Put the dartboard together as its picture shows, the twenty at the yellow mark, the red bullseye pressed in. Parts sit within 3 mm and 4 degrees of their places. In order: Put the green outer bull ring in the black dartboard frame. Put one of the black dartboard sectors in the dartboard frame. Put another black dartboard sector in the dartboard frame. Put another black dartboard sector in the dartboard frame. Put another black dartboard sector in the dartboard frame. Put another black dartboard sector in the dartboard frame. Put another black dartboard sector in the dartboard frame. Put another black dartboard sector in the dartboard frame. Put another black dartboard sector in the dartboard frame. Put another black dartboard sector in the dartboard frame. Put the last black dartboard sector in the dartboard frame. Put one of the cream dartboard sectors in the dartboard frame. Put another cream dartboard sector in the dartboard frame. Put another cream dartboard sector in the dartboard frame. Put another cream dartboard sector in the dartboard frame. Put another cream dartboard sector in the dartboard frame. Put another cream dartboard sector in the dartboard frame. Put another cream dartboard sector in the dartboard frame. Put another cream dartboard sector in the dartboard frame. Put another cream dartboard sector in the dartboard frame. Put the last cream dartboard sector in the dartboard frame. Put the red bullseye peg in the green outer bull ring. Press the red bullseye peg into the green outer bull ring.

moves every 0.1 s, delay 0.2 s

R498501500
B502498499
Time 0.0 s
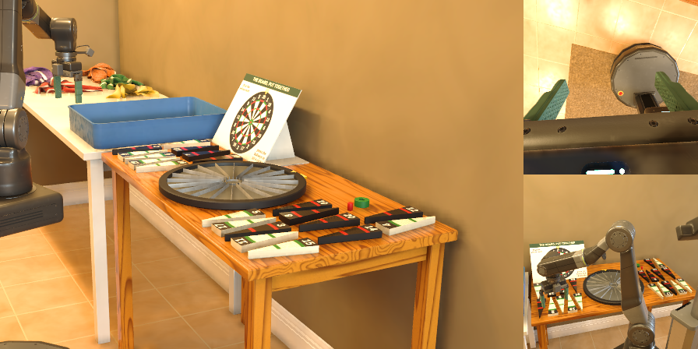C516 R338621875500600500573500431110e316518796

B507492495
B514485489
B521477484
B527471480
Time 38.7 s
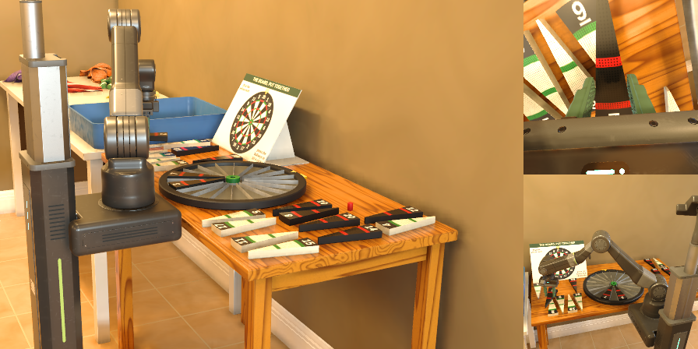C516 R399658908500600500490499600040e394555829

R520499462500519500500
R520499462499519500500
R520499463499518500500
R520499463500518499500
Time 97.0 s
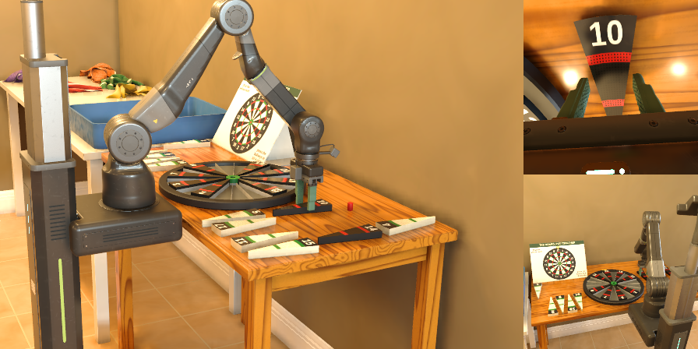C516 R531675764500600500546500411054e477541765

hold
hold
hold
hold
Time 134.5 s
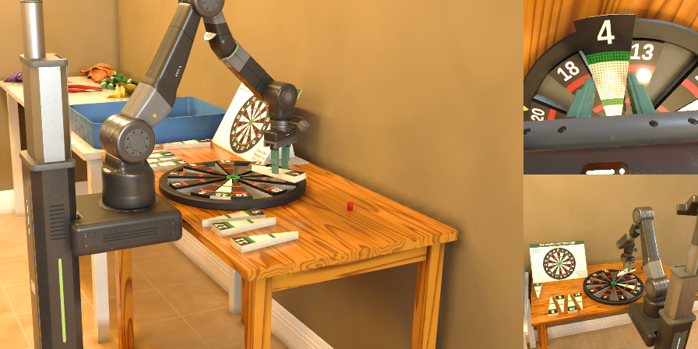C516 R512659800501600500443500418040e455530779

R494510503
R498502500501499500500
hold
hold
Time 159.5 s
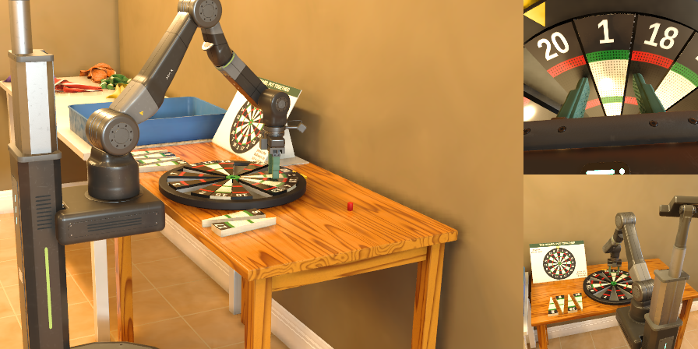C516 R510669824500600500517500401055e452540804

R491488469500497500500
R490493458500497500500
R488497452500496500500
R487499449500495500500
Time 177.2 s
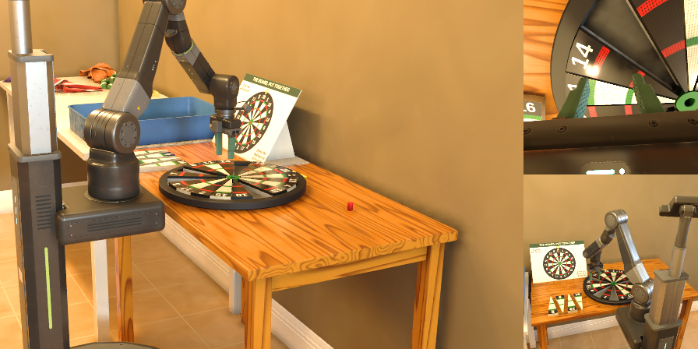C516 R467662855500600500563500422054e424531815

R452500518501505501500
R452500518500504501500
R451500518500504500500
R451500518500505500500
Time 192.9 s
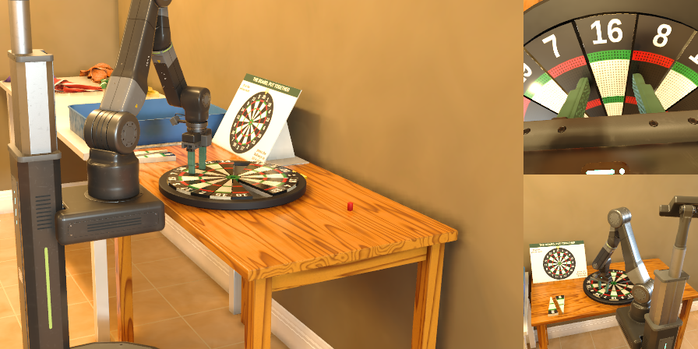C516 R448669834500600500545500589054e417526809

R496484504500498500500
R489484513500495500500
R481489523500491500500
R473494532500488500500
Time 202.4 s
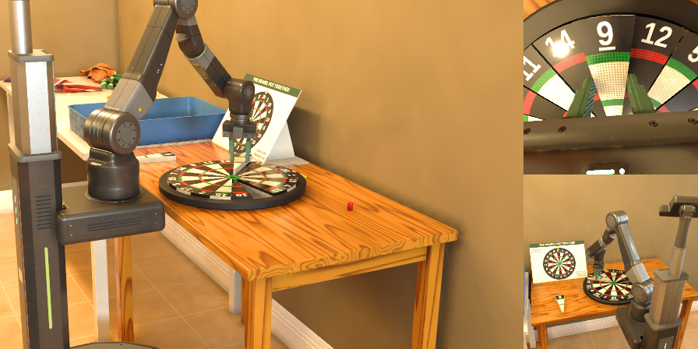C516 R482665851501600504599500484040e433535814

R500505499
R500503499
R499502499
R499502500500500499514
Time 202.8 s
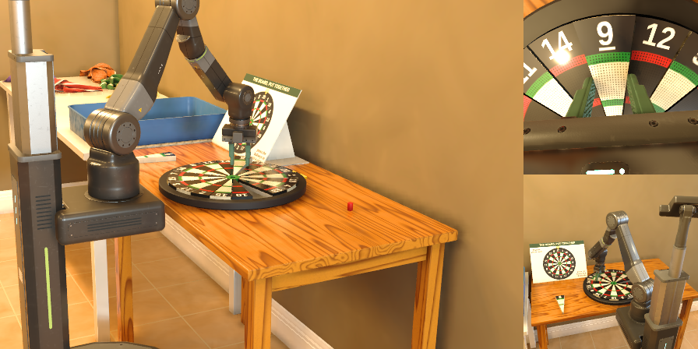C516 R482668851501600508599500485040e435535814

hold
hold
hold
hold
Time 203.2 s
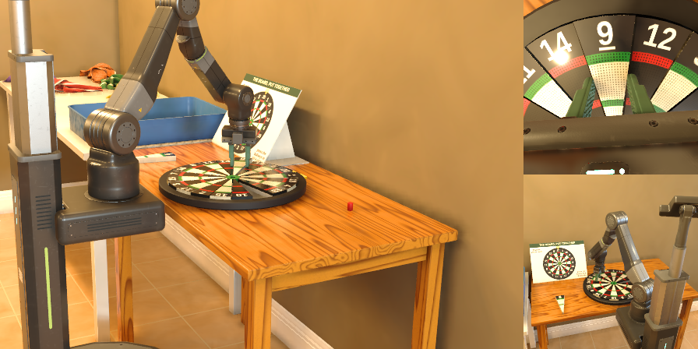C516 R482669852502600508599500485040e435536815

hold
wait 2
R498492500
R495484501500501500500
R485484507500505500500
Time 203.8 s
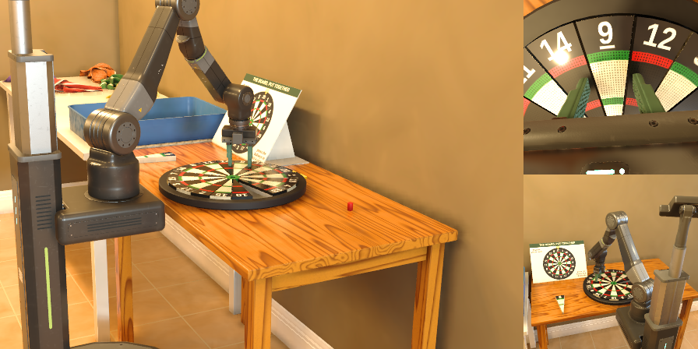C516 R482669852502600508599500485054e435536815

R474489514500509501500
R464494520499512501500
R459497524498514500500
R456499525499515500500
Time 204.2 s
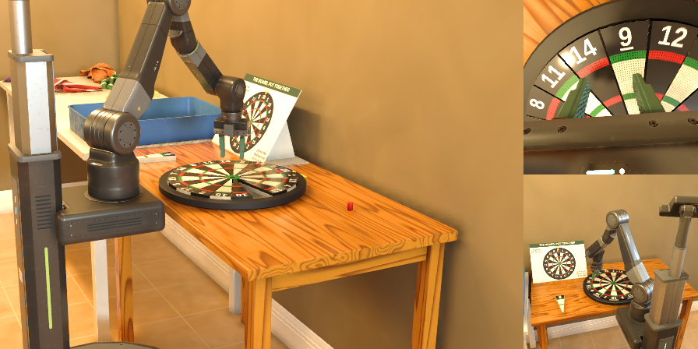C516 R474663856502600508597500475054e429532813

R455499525499516501500
R455499525499516501500
R456500525499515501500
R455500524499515501500
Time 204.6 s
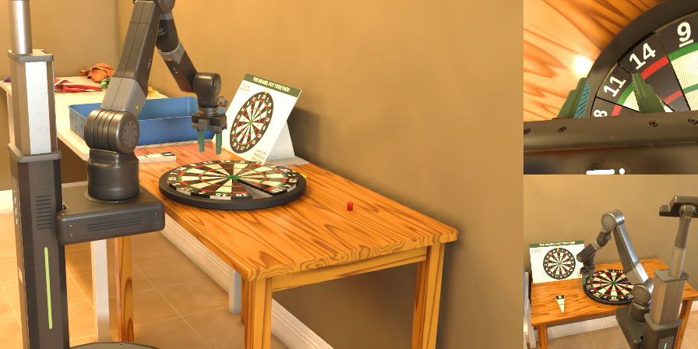C516 R455662868503600505588500453054e417531818

R455500524499516501500
R455500525500516502500
R456500525500515502500
R456500525499515501500
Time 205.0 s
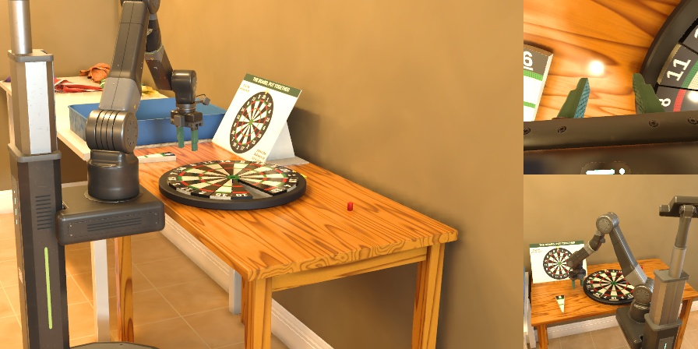C516 R437662877503600502576499435054e407532823

R455501525499515501500
R458504524500515502500
R463507520500513502500
R474512514500509501500
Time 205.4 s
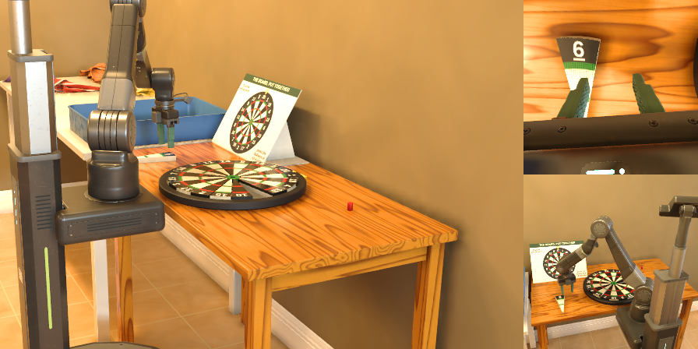C516 R418662889502600500559499419054e397535828

R484515508500505501500
R493510503
hold
R500500499501500500500
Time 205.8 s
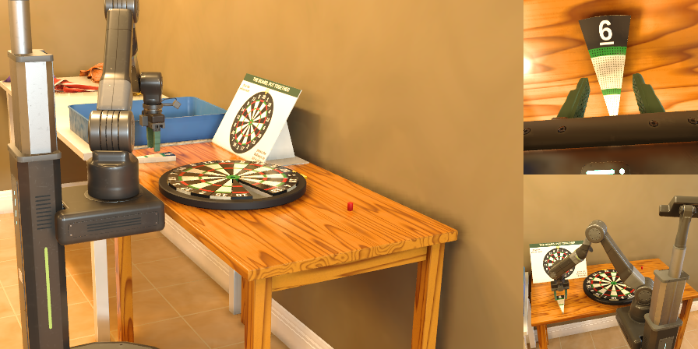C516 R405668896500600499546499411054e391540834

hold
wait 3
R500499498
hold
hold
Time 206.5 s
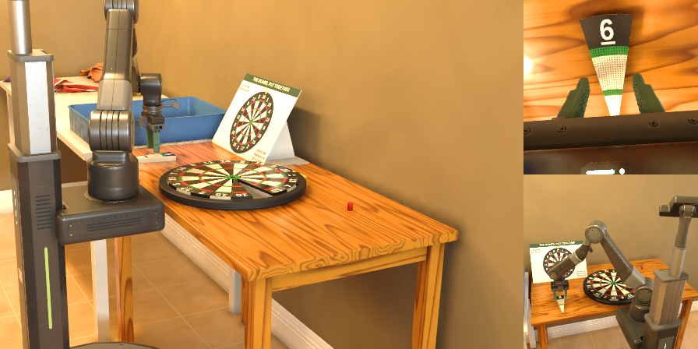C516 R405668896500600500546500411054e391541835

hold
R500505499
R500510499
R500511499
R500510499
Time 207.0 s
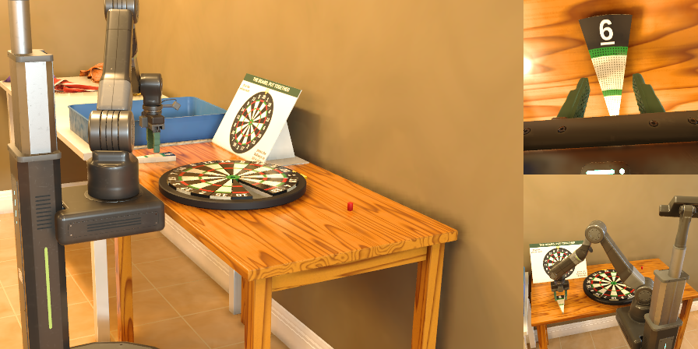C516 R405668896500600500546500411054e391541835

R500508499
R499505498
R499502498
hold
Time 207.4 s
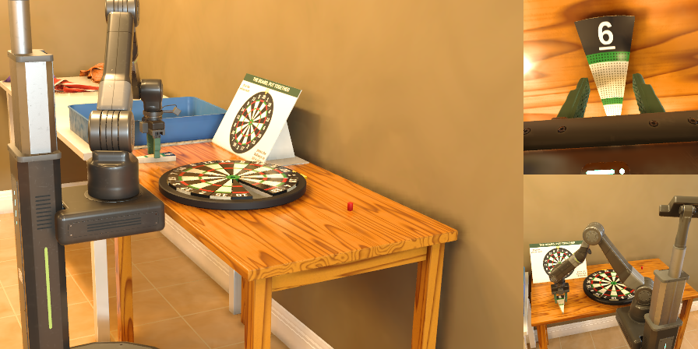C516 R405674896500600500546500411054e391544838

hold
R500500499500500500477
hold
hold
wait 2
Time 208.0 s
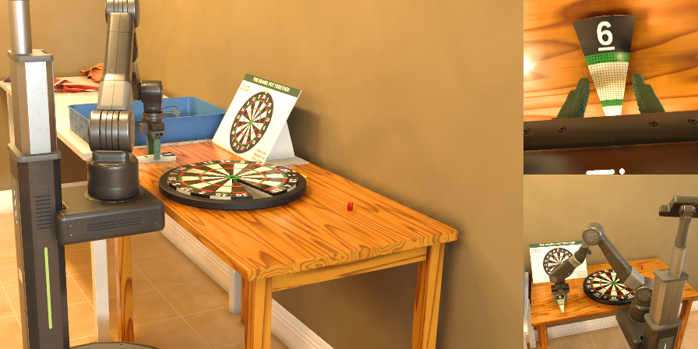C516 R405675896500600500546500411054e391544838

R499499499
R499494499500500500490
R500485499
R502475496500502500500
R506468491500504500500
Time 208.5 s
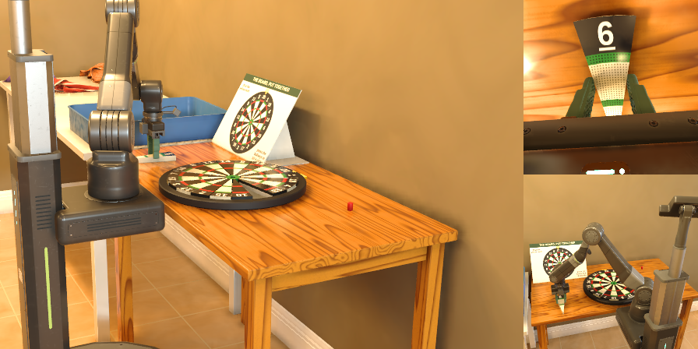C516 R405674896500600500546500411040e391544838

R515470480500507500500
R525478469500513500500
R531487461500516500500
R533494458500517500500
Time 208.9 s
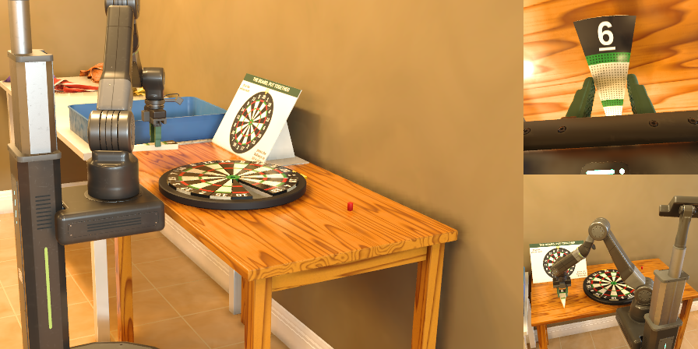C516 R409662892500600500541500409040e393536829

R533498457500518499500
R534499457500518499500
R534499457500518500500
R534500457499518500500
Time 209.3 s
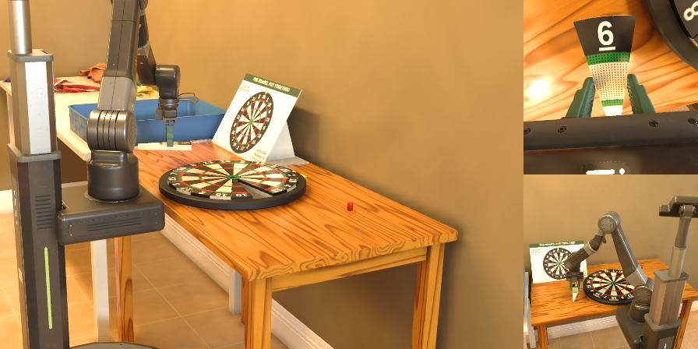C516 R423658874500600500515500401040e400529818

R534500457499518499500
R534499457500518499500
R534499456500517499500
R534500457500517499500
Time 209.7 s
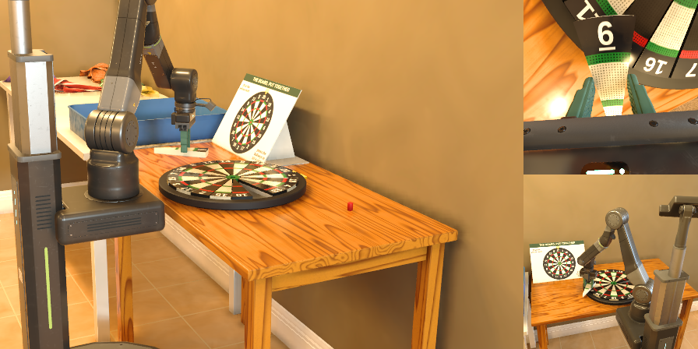C516 R439658855500600500487500401040e408525809

R534500457499518500500
R534500457499518500500
R534500458500518499500
R534499458500518499500
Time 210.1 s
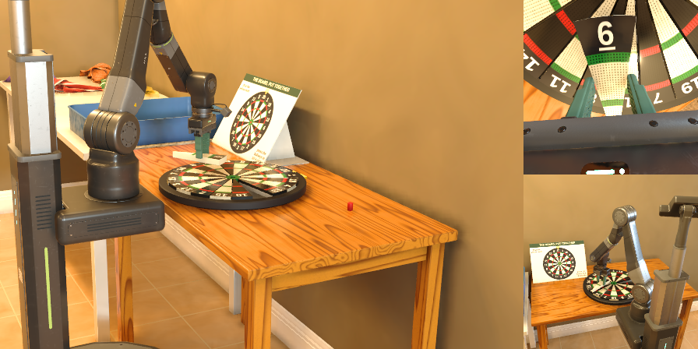C516 R454658836499600500461500408040e415523801

R535499457499518499500
R535500457499518500500
R534500457499517500500
R535500457499517499500
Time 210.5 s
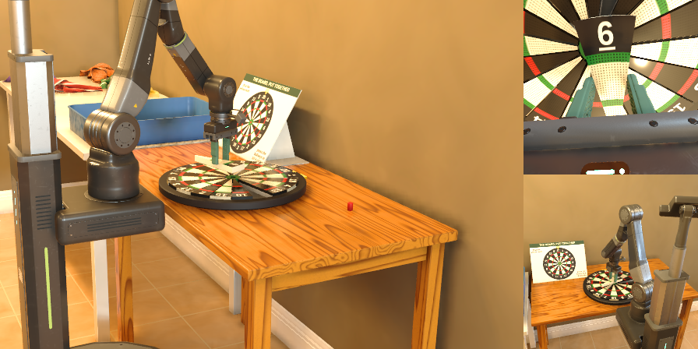C516 R470658818500600501437500423040e423522793

R534502459499517499500
R531505462500516499500
R524510471500513499500
R515515482499508500500
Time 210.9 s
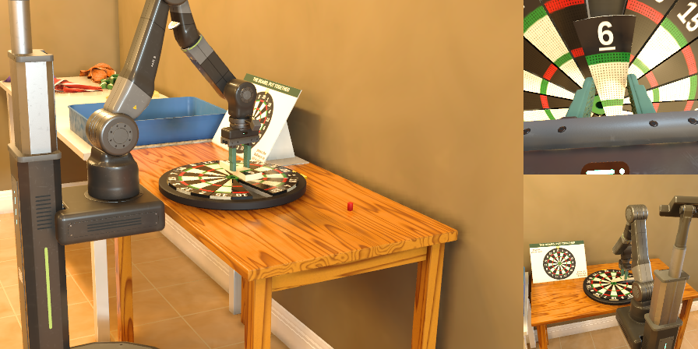C516 R485658799500600500418500442040e433524787

R508514491499503500500
R502507497
hold
hold
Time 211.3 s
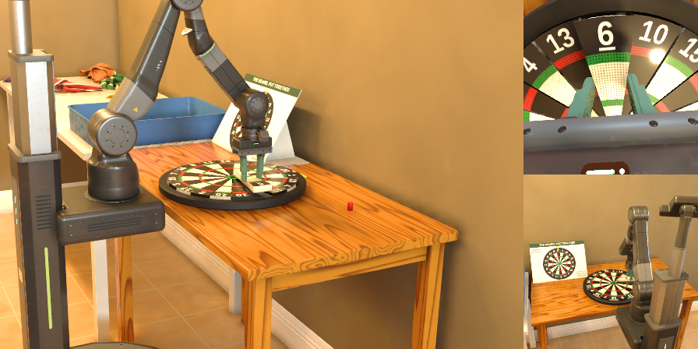C516 R493664790500600500411500454040e442527785

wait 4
R499500501
hold
hold
hold
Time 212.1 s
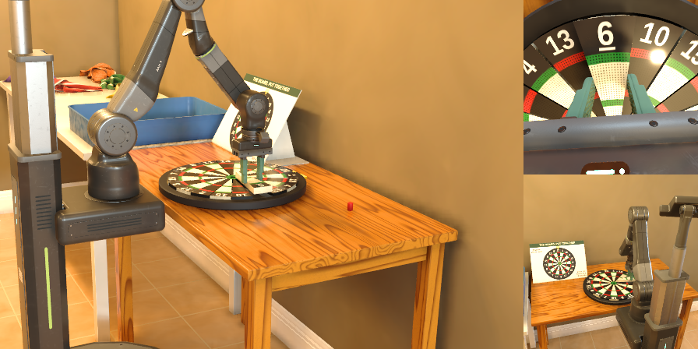C516 R493664790500600500411500454040e442527785

R499503499
R499506499
R500508500
R499508500
R499506500
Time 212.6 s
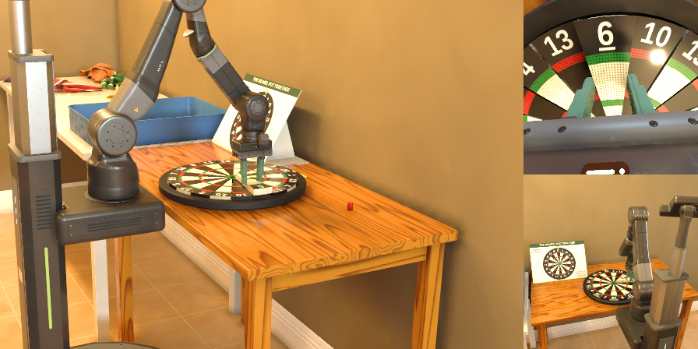C516 R493666790500600500411500454040e443528786

R499503499
R499502500
R499502500500500500514
hold
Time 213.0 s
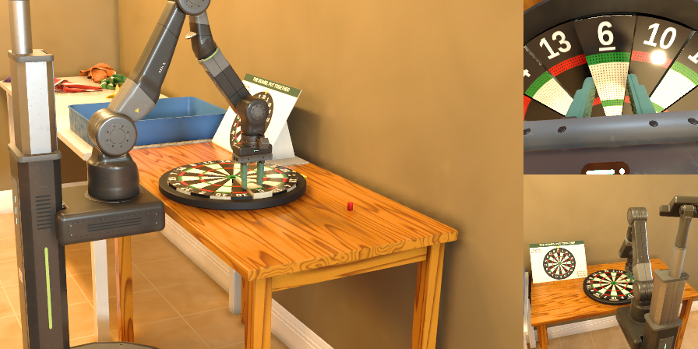C516 R493669790500600500411500454040e445530787

hold
hold
hold
hold
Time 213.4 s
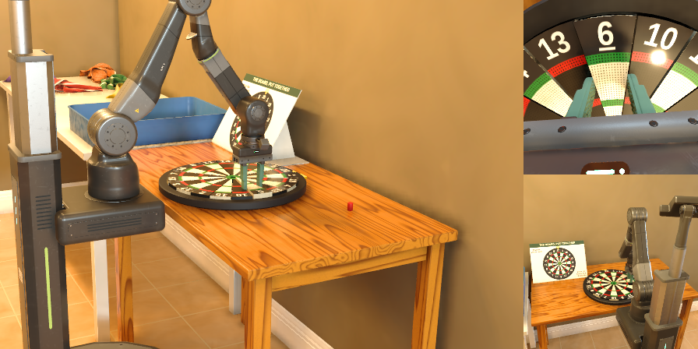C516 R493669790500600500411500454041e446530787

hold
hold
R501491499
R506483498
R519484493
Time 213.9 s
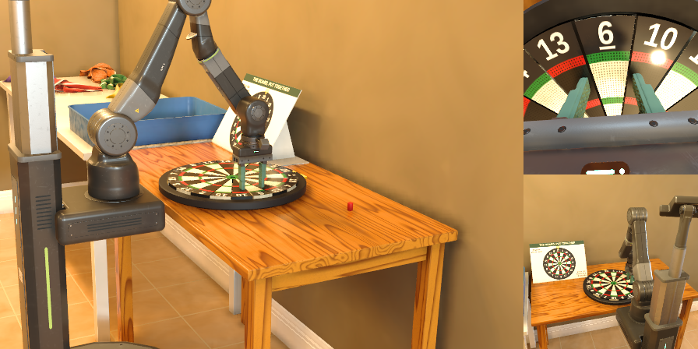C516 R493669790500600500411500454054e446530787

R533489489500500500478
R544494486
R550497485
R552499484
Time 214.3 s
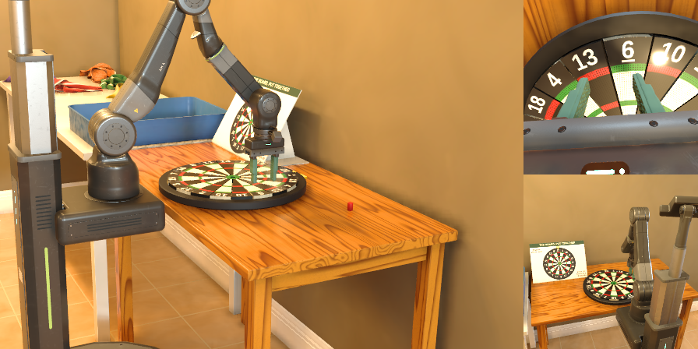C516 R504663787500600500411500454054e446529783

R552500484500500499500
R552500484
R552500484
R551500483
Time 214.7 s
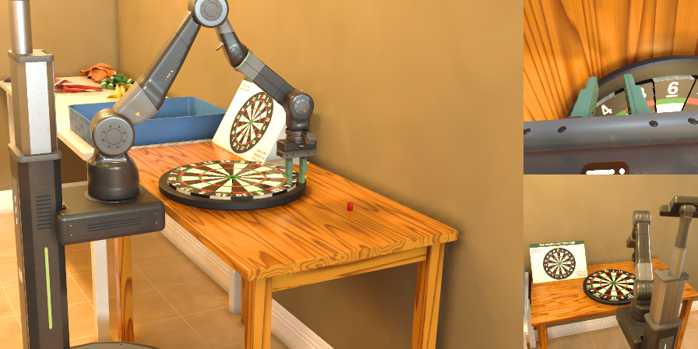C516 R528662780499600500411500454032e459537780

R551500484
R550502485
R546505485
R533511489
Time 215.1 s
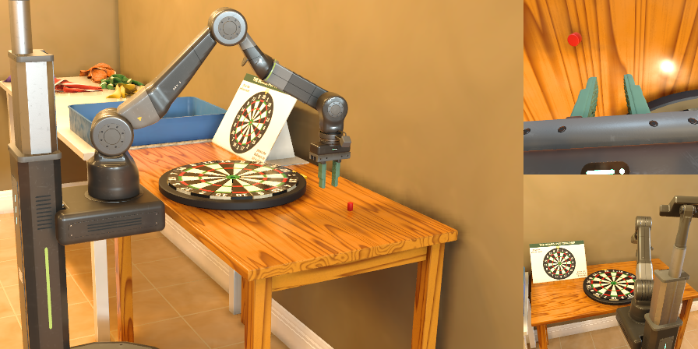C516 R551662773499600500411500454032e472549777

R519514494
R508509498
hold
hold
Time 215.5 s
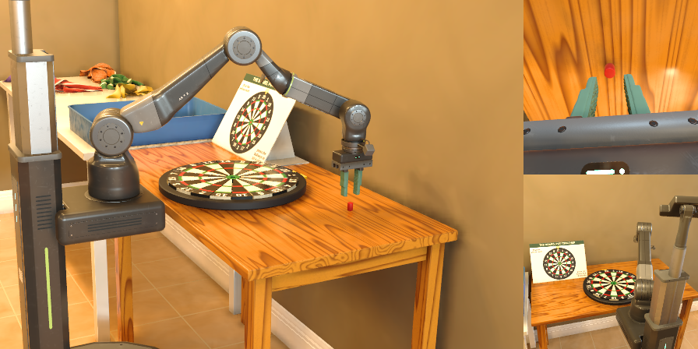C516 R564667769499600500411500454032e483561775

R499500500
R499501500
R498505500
R498509500
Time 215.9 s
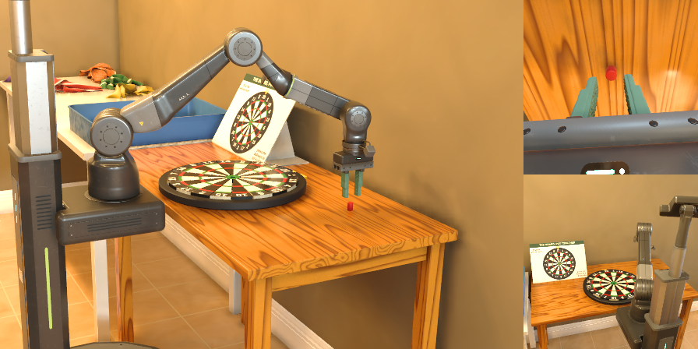C516 R565668769500600500411500454032e483562774

R499511500
R499510500
R498508500
R499505500
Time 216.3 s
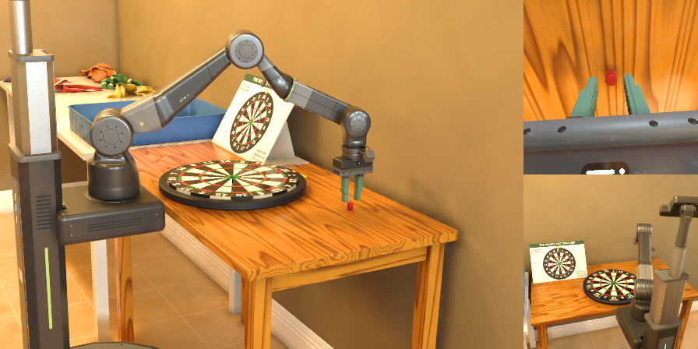C516 R564672768500600500411500454032e484564774

R499502501
hold
hold
R499499500500500500476
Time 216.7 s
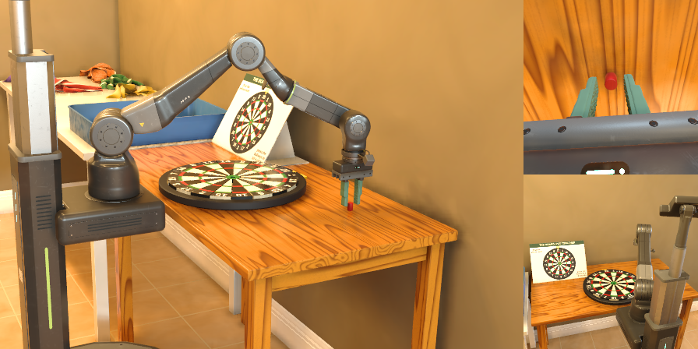C516 R564674769500600500411500454032e485565775

hold
hold
hold
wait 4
R499498500500500500493
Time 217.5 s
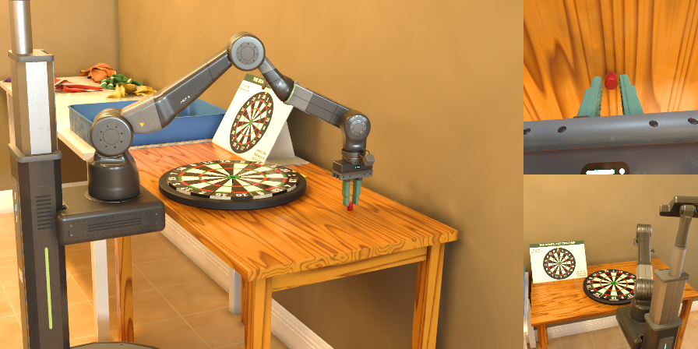C516 R564674769500600500411500454015e485565775

R499491500500500500493
R497481501
R492472504
R484469508
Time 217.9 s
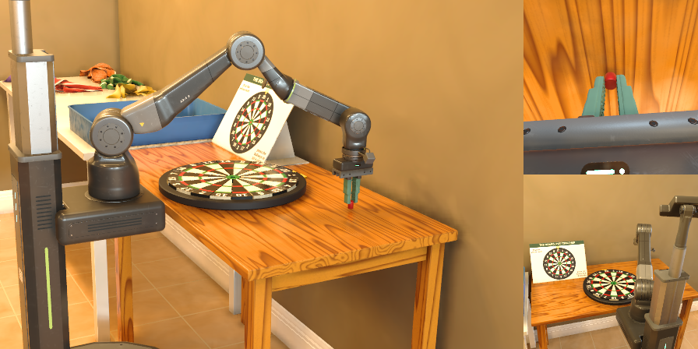C516 R564671769500600500411500454014e485565775

R472474516
R461483523
R455491526
R453496527
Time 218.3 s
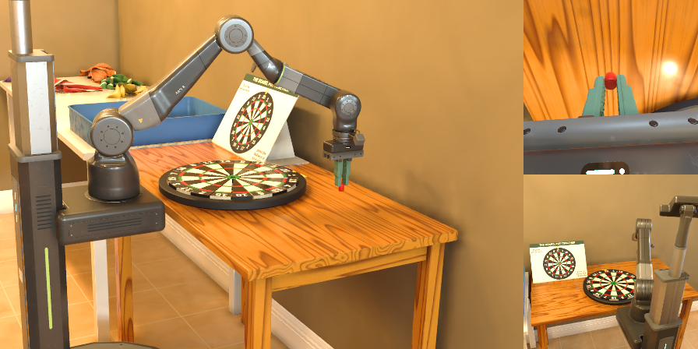C516 R555660774500600500411500454014e477554776

R453499527
R453500527
R453500527
R453499527
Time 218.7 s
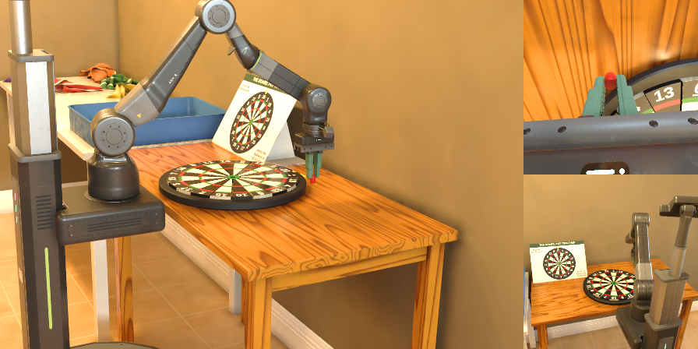C516 R535658786500600500411500454014e464541782

R453499527
R454500527
R454500527
R453500527
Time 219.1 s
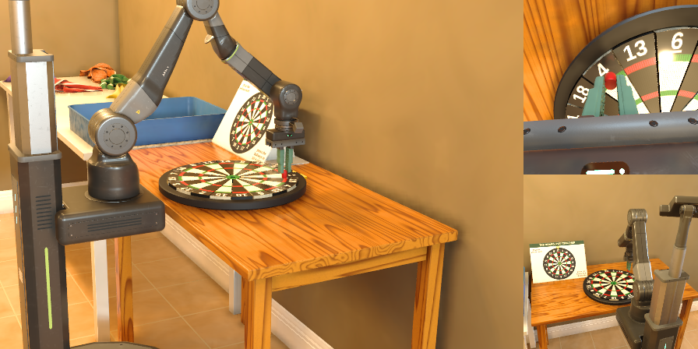C516 R514658798500600500411500454014e451533787

R453500527
R454500527
R455502526
R459505523
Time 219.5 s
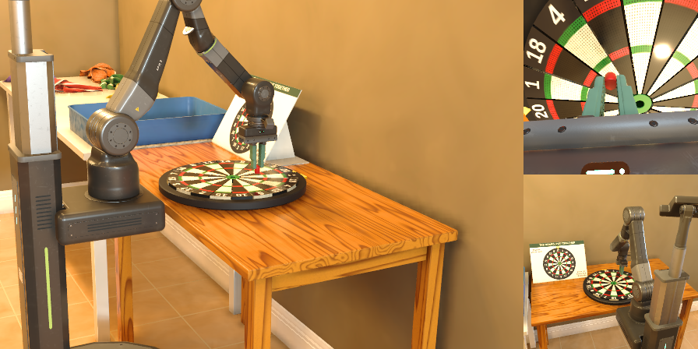C516 R494658810500600500411500454014e439528792

R470510517
R482514510
R491510504
R497503501
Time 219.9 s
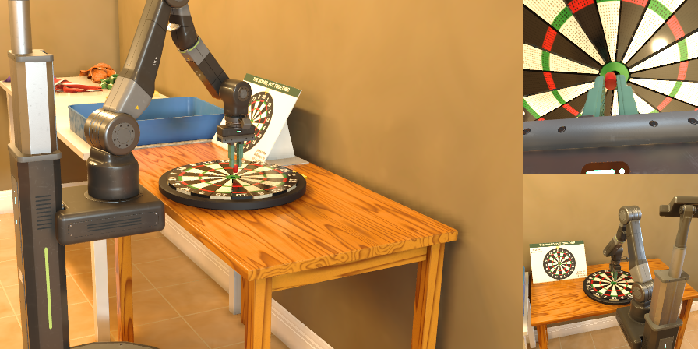C516 R479662819500600500411500454014e431526796

R499500500
hold
hold
R499504500
R499508500
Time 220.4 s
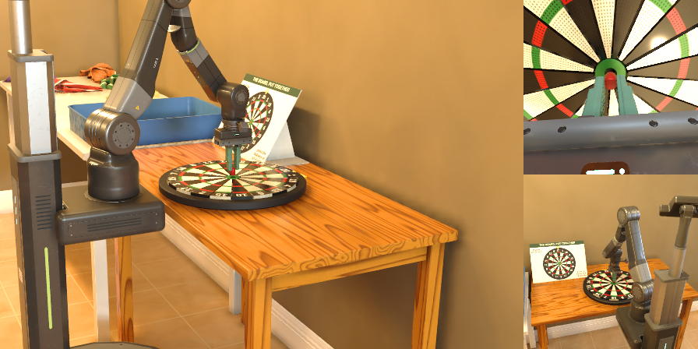C516 R478663819500600500411500454014e431526798

R499510499
R499509499
R499508500
R499506500
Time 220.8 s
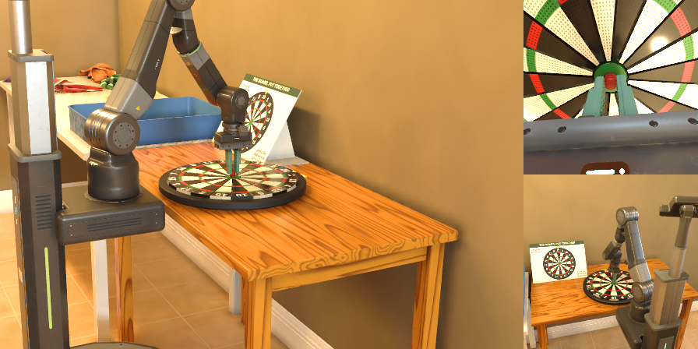C516 R477667819500600500411500454014e433528800

R499503499
R499501499500500499510
hold
R500500500500500500500
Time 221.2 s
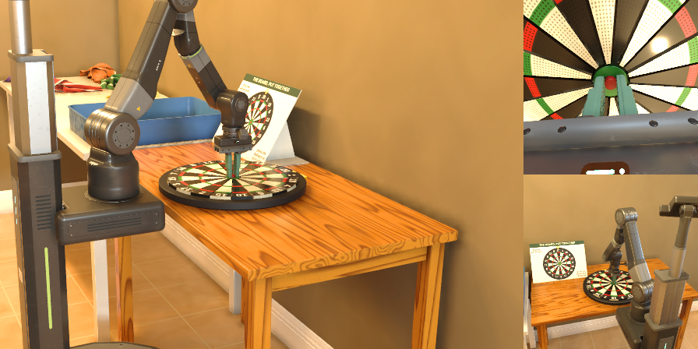C516 R477669819500600500411500454014e435529802

hold
hold
hold
hold
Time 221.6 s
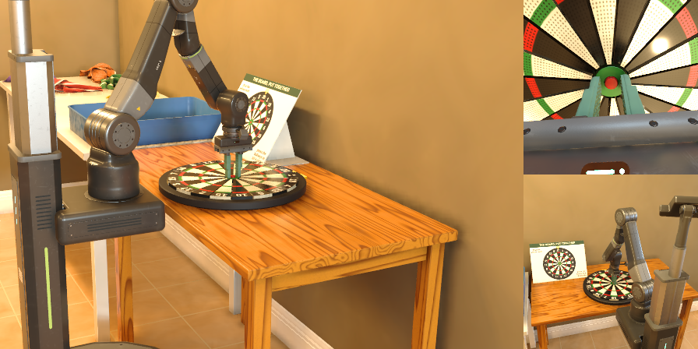C516 R478669819500600500411500454024e435529802

hold
R499495500
R499491500500500500476
R499493499
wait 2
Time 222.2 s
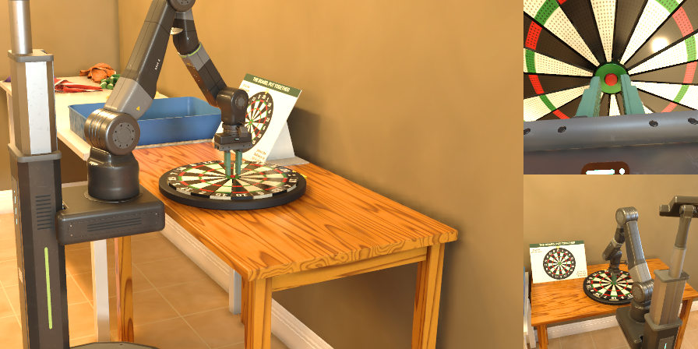C516 R478667819500600500411500454024e433528801

R499500500
hold
hold
R499502500
R499505500
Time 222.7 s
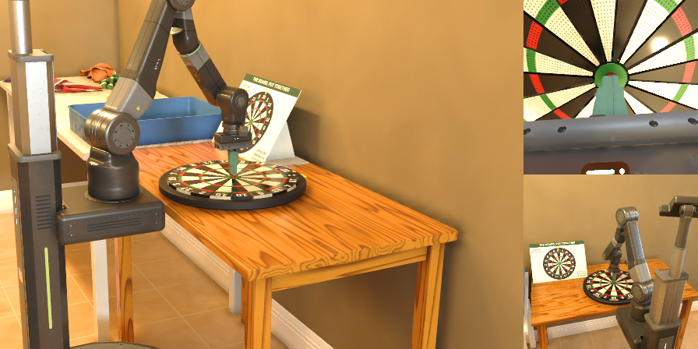C516 R478667819500600500411500454000e433528800

R499505499
R499503499
R499502499
hold
